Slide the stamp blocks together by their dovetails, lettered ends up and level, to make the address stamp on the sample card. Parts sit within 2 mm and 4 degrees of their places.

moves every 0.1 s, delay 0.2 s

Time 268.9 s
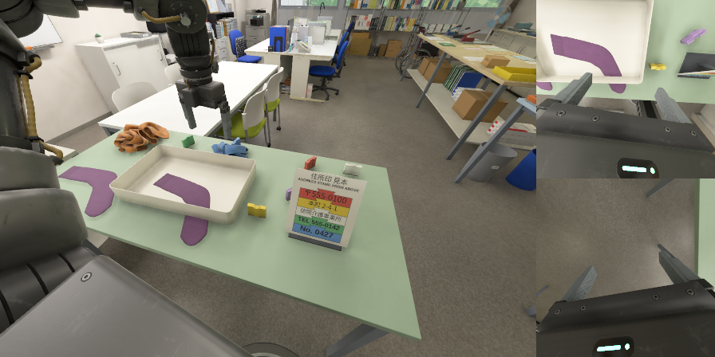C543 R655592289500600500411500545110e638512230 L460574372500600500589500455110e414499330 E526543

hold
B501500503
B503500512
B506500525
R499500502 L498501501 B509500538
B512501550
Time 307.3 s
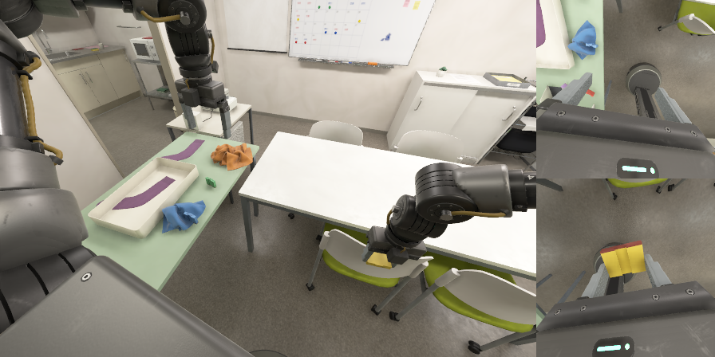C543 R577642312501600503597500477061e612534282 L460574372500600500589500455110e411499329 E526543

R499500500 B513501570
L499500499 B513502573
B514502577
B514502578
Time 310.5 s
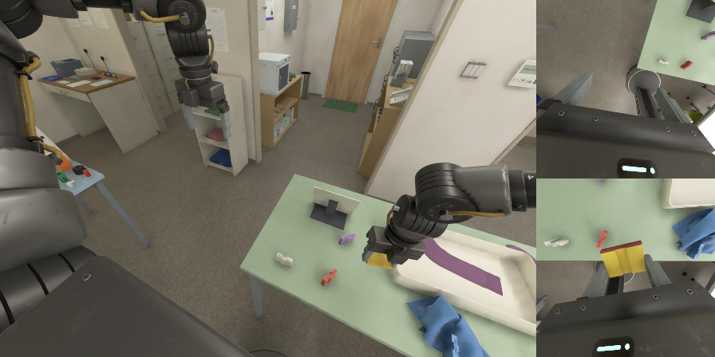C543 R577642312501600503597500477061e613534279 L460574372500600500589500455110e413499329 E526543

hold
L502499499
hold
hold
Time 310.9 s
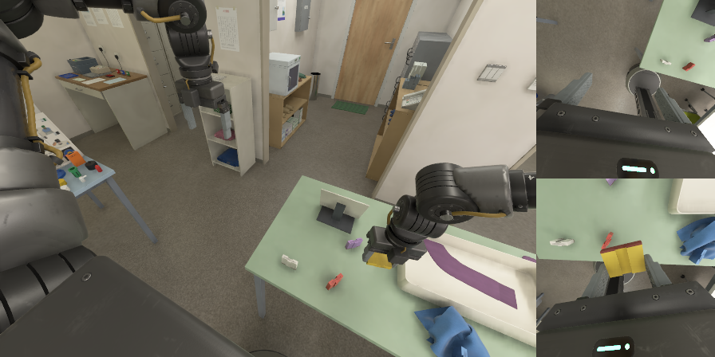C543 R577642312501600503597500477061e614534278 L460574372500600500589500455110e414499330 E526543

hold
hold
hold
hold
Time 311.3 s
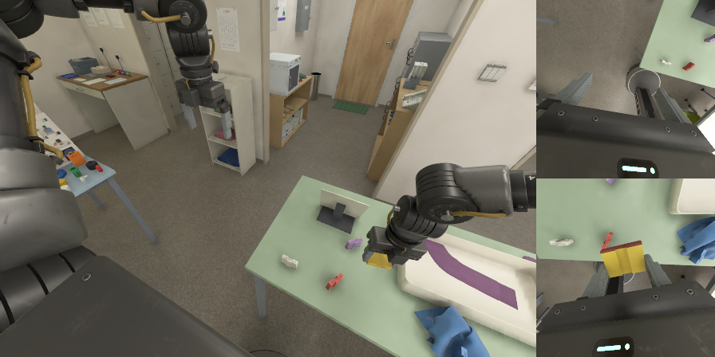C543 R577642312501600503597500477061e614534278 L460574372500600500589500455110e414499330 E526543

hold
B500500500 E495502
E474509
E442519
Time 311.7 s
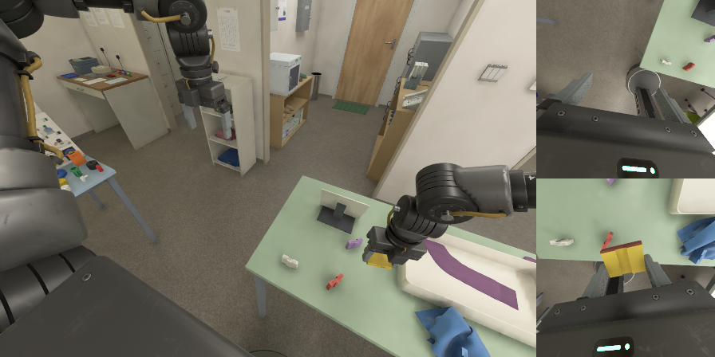C543 R577642312501600503597500477061e614534278 L460574372500600500589500455110e414499330 E526543

E408530
E386538
E381540
E395535
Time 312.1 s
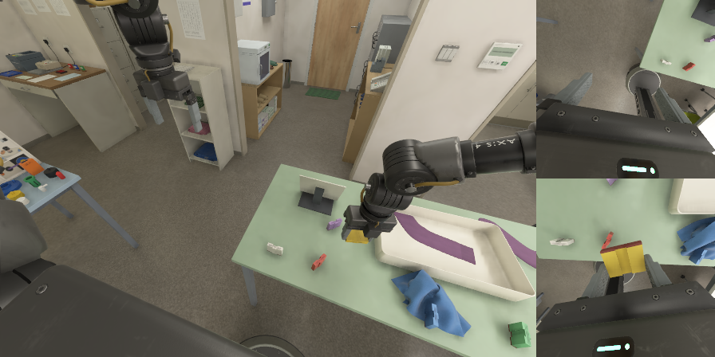C548 R554640329500600503600500502061e598532305 L426572358500600500598500479110e392498306 E512547

E425525
hold
hold
hold
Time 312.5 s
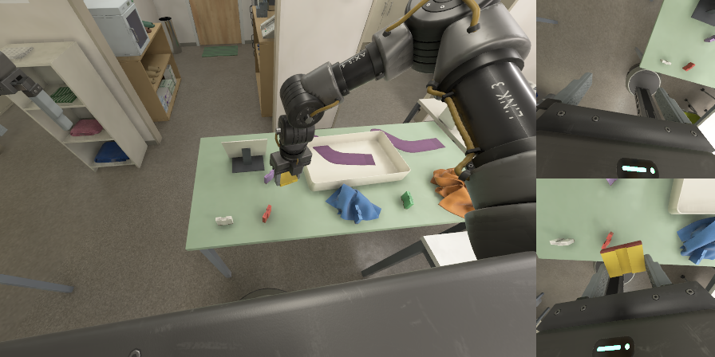C556 R509637344499600503591500542061e558530340 L380569319500600500598500520110e370495257 E488555

hold
hold
hold
R500500500500502500500
R500500500500513500500
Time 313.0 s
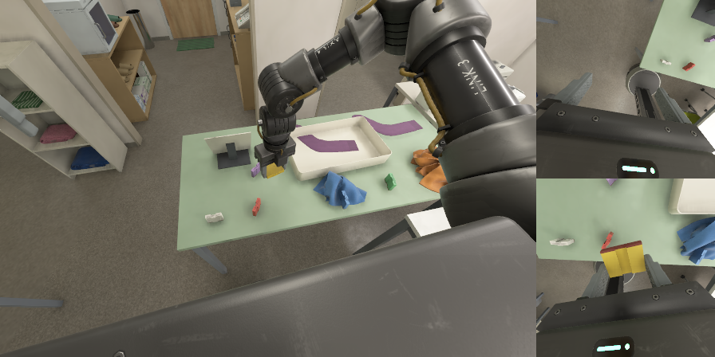C556 R505637344499600503589500546061e554529342 L377569314500600500597500524110e369495252 E486556

R500500500500526501500
R500500500499542501500
R501500500499553502500e505508502
R501499500499560502500
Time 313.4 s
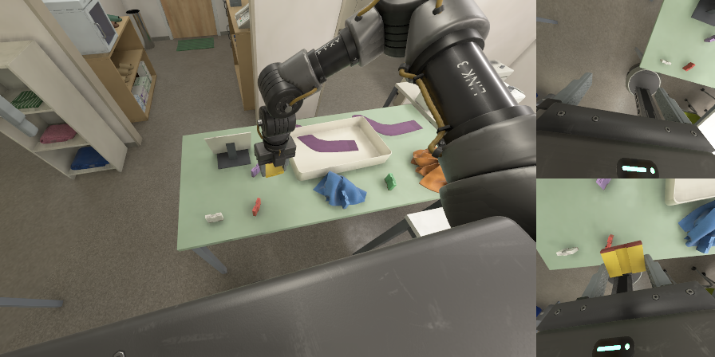C556 R505637344499600503599501517061e556531343 L377569314500600500597500524110e369495252 E486556

R500500499499561502500
R500500499499561501500
R500500500499561501500e503509502
R500500500499561501500
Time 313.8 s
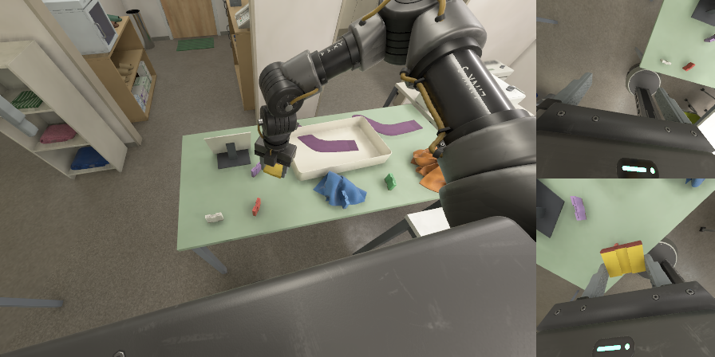C556 R505637344498600503581503441061e558535344 L377569314500600500597500524110e369495252 E486556

R500500500499561502500
R500500500499562502500e505510502
R501500500499558502500
R502502499500539503500
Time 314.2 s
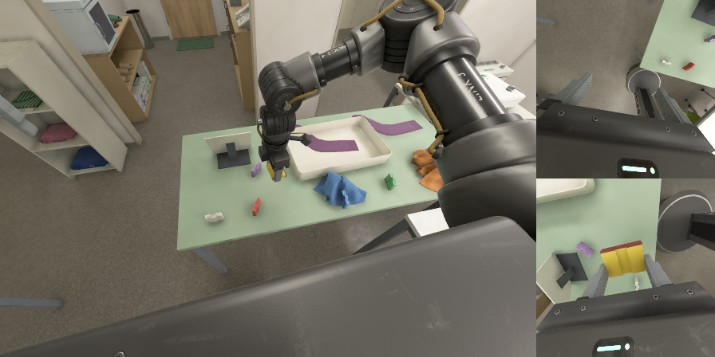C556 R505637344498600503511503401061e560539345 L377569314500600500597500524110e369495252 E486556

R504505497502518505500
R507509494504506510500
R509512493506503514500
R511516491507504517500e546523498
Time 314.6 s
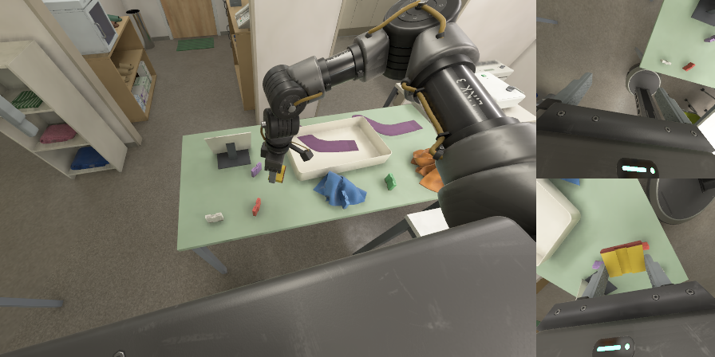C556 R506639343493600506476504403061e566543345 L377569314500600500597500524110e369495252 E486556

R511516491508504518500e548526495
R511517491508504519500
R509517491508504519500
R508516492509504519500
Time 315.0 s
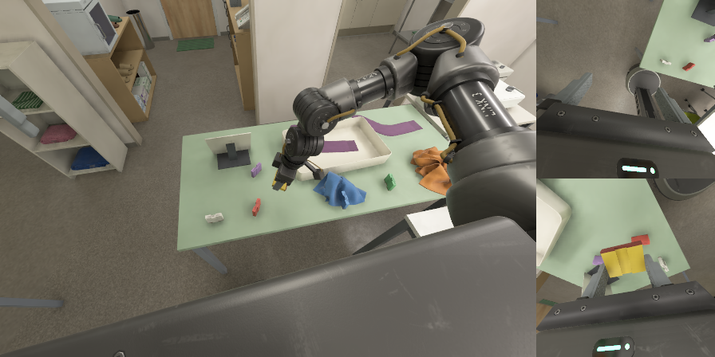C556 R510645340471594517469507405061e584553343 L377569314500600500597500524110e369495252 E486556

R508517493509504519500
R508517494509504519500
R508517494508504519500
R508517495509505519500
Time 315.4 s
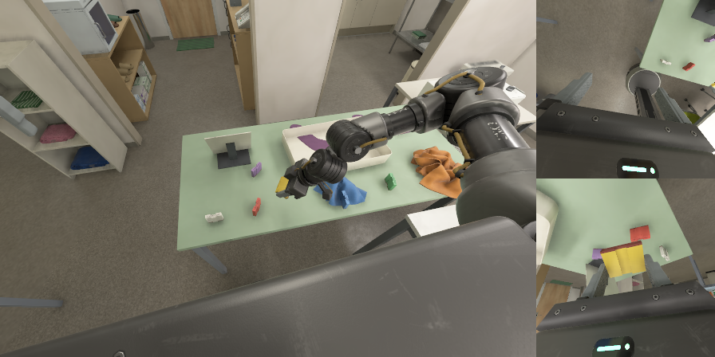C556 R513652337450582529462509408061e606571333 L377569314500600500597500524110e369495252 E486556

R507517497509505519500
R507517498510504519500
R506517499510504519500
R505518498510505519500
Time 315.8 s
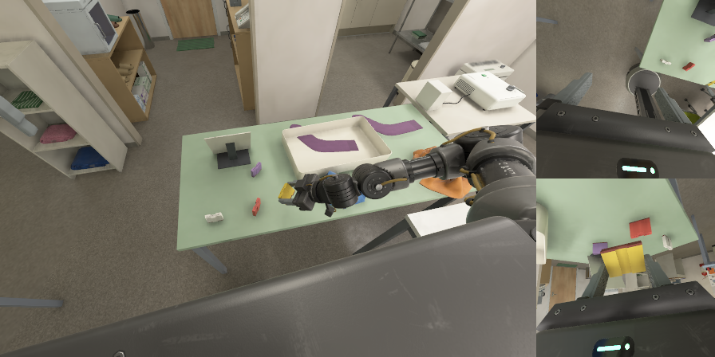C556 R515658335435565540454509411061e621590316 L377569314500600500597500524110e369495252 E486556

R504518499510505519500e500536472
R503518498510504519500e494535476
R502518499510504519500e489535478
R502518499509504519500e485536478
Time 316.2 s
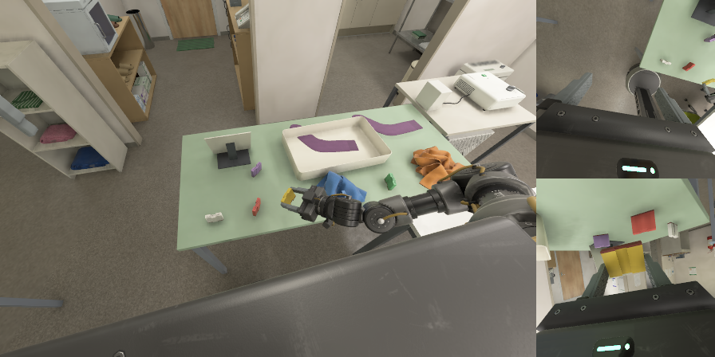C556 R517665335425542551447507416061e623604304 L377569314500600500597500524110e369495252 E486556

R501518499509504518500
R501519499508504518500
R501519499508504516500
R501521499506503512500
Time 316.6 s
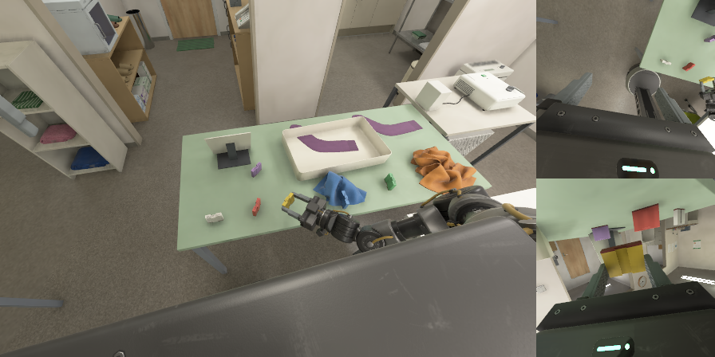C556 R518673335420517558441503419061e617617296 L377569314500600500597500524110e369495252 E486556

R500523499504502508500
R499524499
R499524500
R500520500
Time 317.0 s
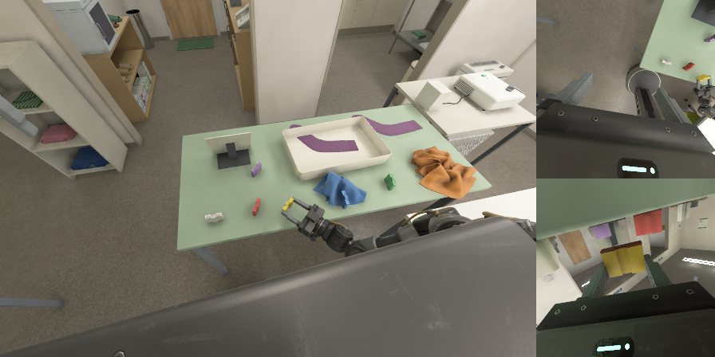C556 R518681334421503561439500421061e608628288 L377569314500600500597500524110e369495252 E486556

R501515501
R500509500
hold
R500500500500501500500
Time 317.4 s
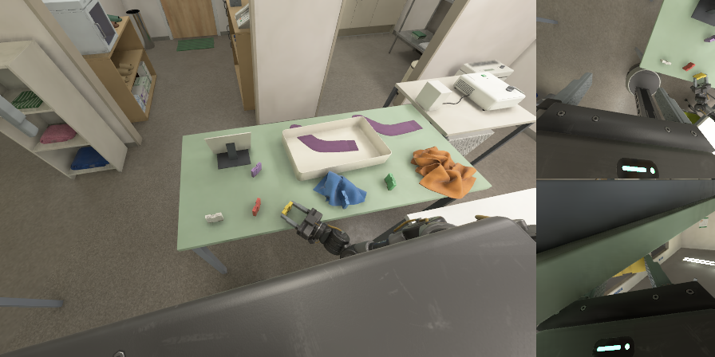C556 R519688334421503561439500421061e604632286 L377569314500600500597500524110e369495252 E486556

hold
hold
R500500500500500500523
hold
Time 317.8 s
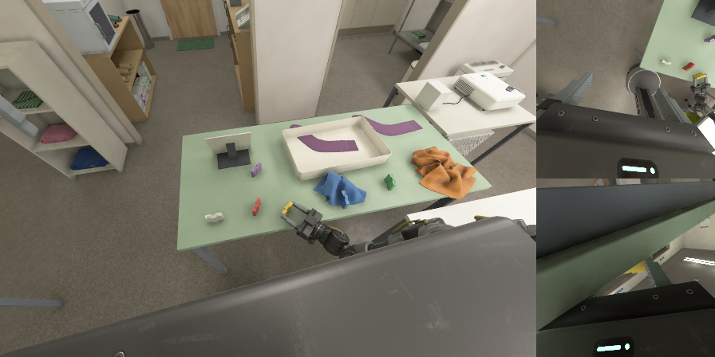C556 R519688334421503562438500421061e604632285 L377569314500600500597500524110e369495252 E486556

hold
hold
hold
hold
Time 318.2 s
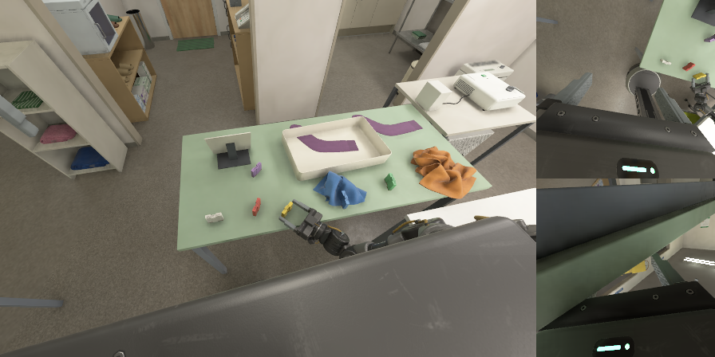C556 R519688334421503562438500421084e604632285 L377569314500600500597500524110e369495252 E486556

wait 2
R500499500498500498500
R500498500496500495500e509490512
R500495501494500491500
R500494500491500488500
R500492500489500486500
R501492499487499484500
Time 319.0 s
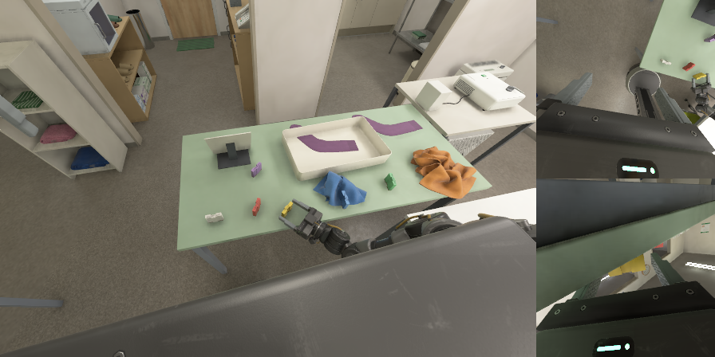C556 R518687335422513562438501422084e609626291 L377569314500600500597500524110e369495252 E486556

R501492499487499483500
R501493499487500483500
R501494498487500484500
R501494499487499484500e505475524
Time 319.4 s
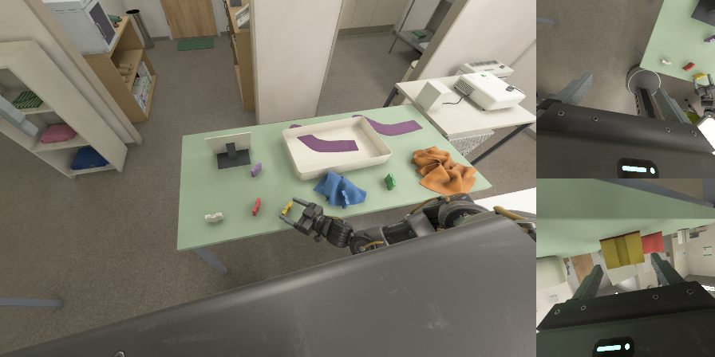C556 R519684334428539557438500421084e617615299 L377569314500600500597500524110e369495252 E486556

R501494499487499484500e501474527
R501495499487500483500
R501496499487500483500
R500496499487500484500
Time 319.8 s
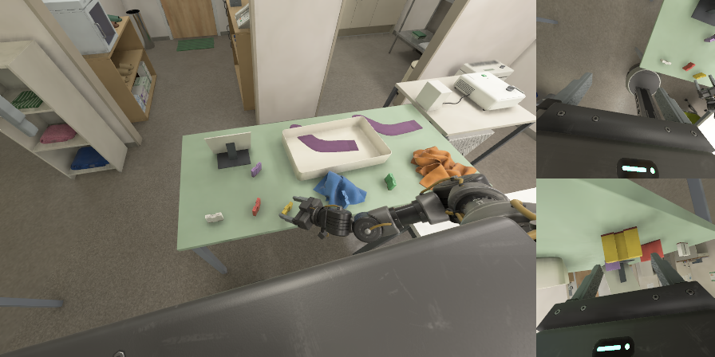C556 R519681334438562548438500421084e618606308 L377569314500600500597500524110e369494252 E486556

R500497499487500484500
R501497499486500483500
R501497499486500483500
R502498500486500483500
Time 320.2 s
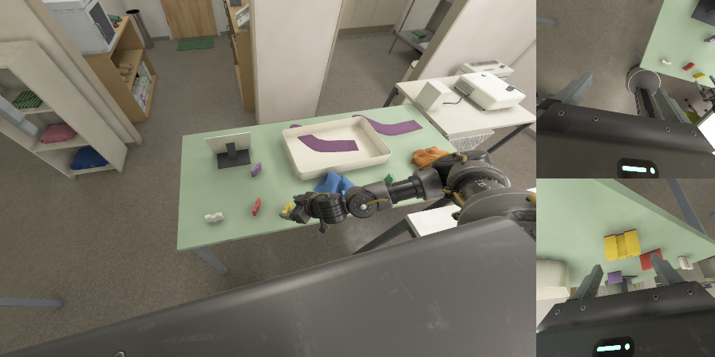C556 R519680333454581537438500421084e611597320 L377569314500600500597500524110e369495252 E486556

R502499500486500483500
R502499500486500482500
R501499500487500482500e447480528
R501499499487501483500
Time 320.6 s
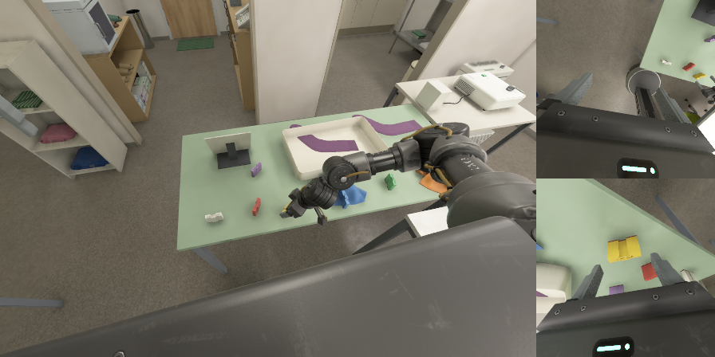C556 R520679333472594521439500421084e596589333 L377569314500600500597500524110e369495252 E486556

R501499499488501485500
R501500498490501487500
R500500498492501491500
R500500499495500494500
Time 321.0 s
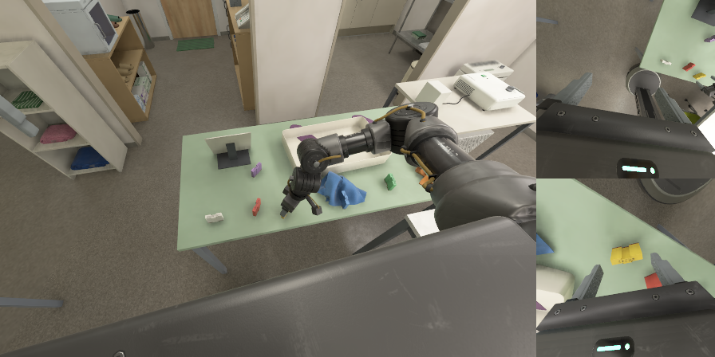C556 R521679333492599506439500421084e580584339 L377570314500600500597500524110e369495252 E486556

R500500500497500497500
hold
hold
R500507499
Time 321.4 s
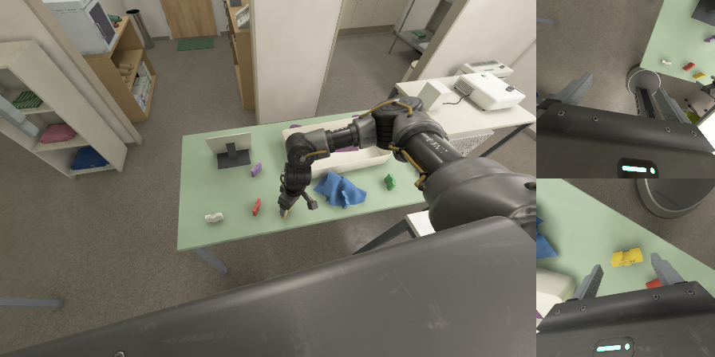C556 R521679333500600500438500421084e576584340 L377569314500600500597500524110e369495252 E486556

R500514499
R501522499
R500525500
R500523499
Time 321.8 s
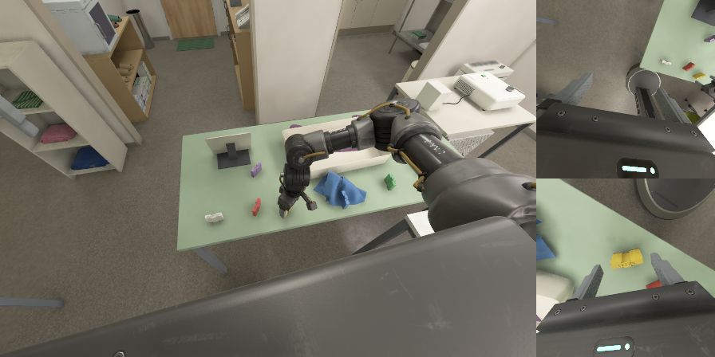C556 R521682332500600500438500421084e575587339 L377569314500600500597500524110e369495252 E486556

R500516500
R500508500
hold
hold
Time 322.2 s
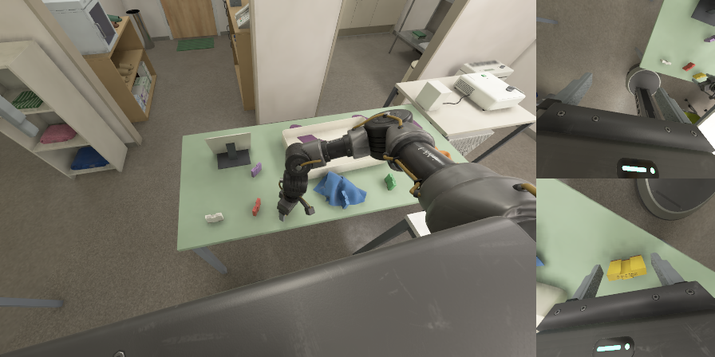C556 R521690332500600500438500421084e574591338 L377569314500600500597500524110e369495252 E486556

R500500500500501499460
R500500500500501499460
R500500500500500500460
R501500500500500500460
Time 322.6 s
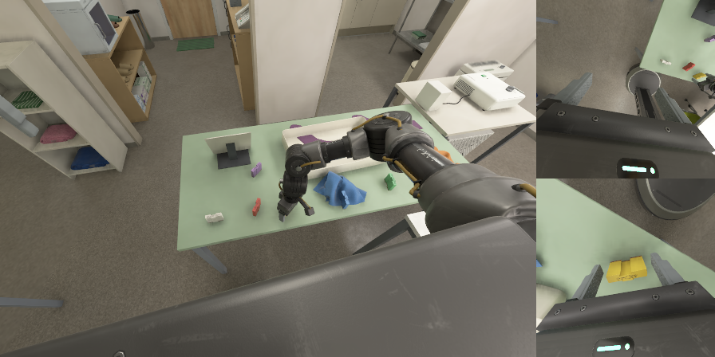C556 R521690332500600500438500422084e574591338 L377569314500600500597500524110e369495252 E486556

R501500500500500500460
R500500499500500500490
R500500500500500500490
R500500500500500500490
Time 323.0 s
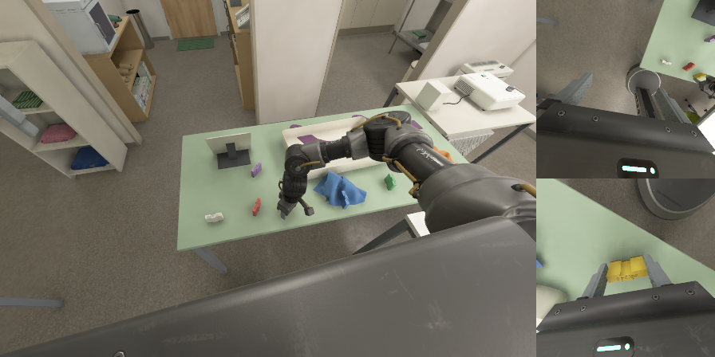C556 R521690332500600500438500422061e574591338 L377569314500600500597500524110e369495252 E486556

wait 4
R500493500
R500485500500498500500e500488505
R497474500500493500500
R494466501500487500500
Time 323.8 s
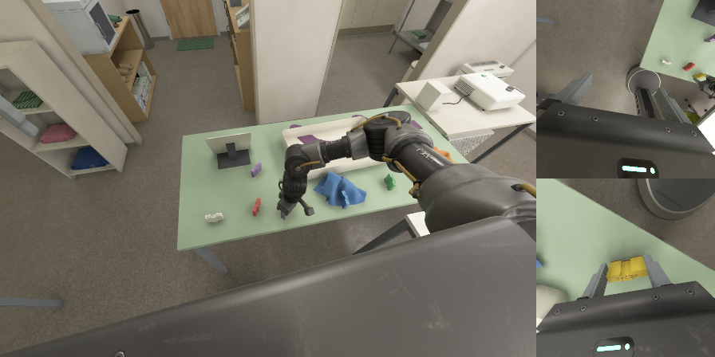C556 R521689332500600500438500422061e574590338 L377569314500600500597500524110e369495252 E486556

R486463502500482500500
R478466504500480500500
R467473505500479500500
R461481507500479500500
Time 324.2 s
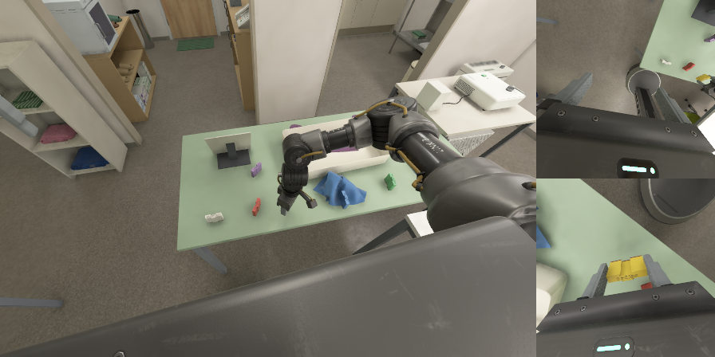C556 R517676333500600500453500412061e570580342 L377569314500600500597500524110e369495252 E486556

R457490508500480500500e457488503
R456496508500480500500
R456500508500480500500
R458502507500480500500
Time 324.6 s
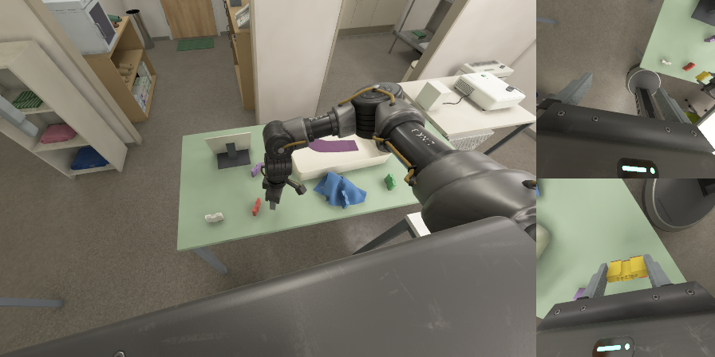C556 R503670336500600500479500402061e555576343 L377569314500600500597500524110e369495252 E486556

R463505507501482500500
R470507505501485501500
R480508504501490501500
R490508502500490500500
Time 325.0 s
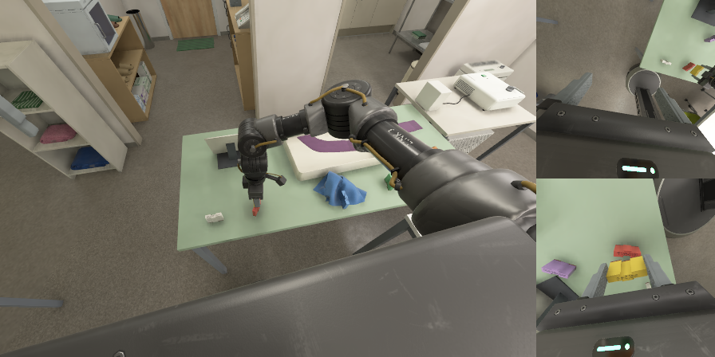C556 R487671339500600500505500400061e540576341 L377569314500600500597500524110e369495252 E486556

R496505501500474500500
R499502500500455500500e494487501
R501500500501442500500
R500500499500439500500
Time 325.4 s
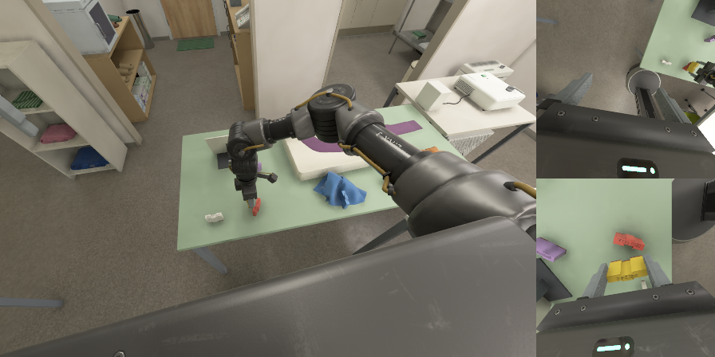C556 R483674339500600500531500405061e536575340 L377569314500600500597500524110e369495252 E486556

R500499500500438500500
R500499500500439500500e492482500
R501499500500439500500
R500500500500438500500
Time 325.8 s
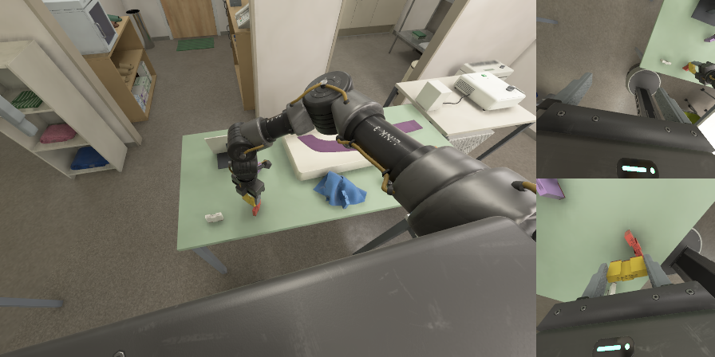C556 R483673340500600500590500456061e533568341 L377569314500600500597500524110e369494252 E486556

R500500500500439500500e494490499
R500500500500439500500e498494499
R500500500500439500500e499496499
R500499500500440501500e501500501
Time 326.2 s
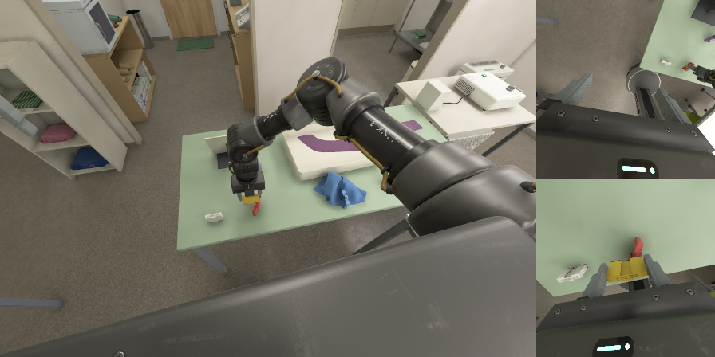C556 R483673339500600500593500536061e530564340 L377569314500600500597500524110e369494252 E486556

R501500500500449500500
R501500500500460500500e500499500
R500499500500477500500
hold
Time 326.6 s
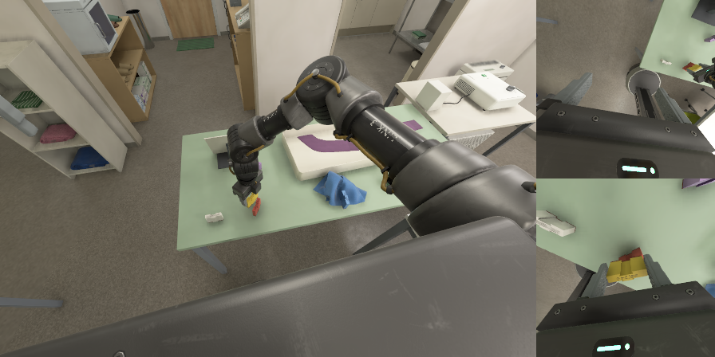C556 R483673339500600500545500589061e530562340 L377568314500600500597500524110e369494252 E486556

hold
R500500500500500500500
hold
R500502500
R500506499
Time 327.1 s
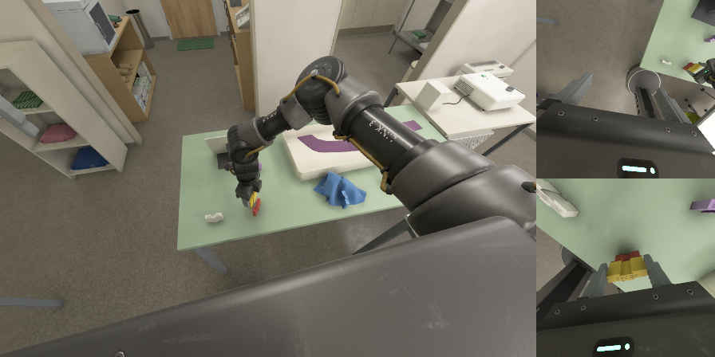C556 R483674339500600500532500595061e530563340 L377570314500600500597500524110e369495252 E486556

R500509499500500499500
R500510499
R500508499
R500507500e504512500
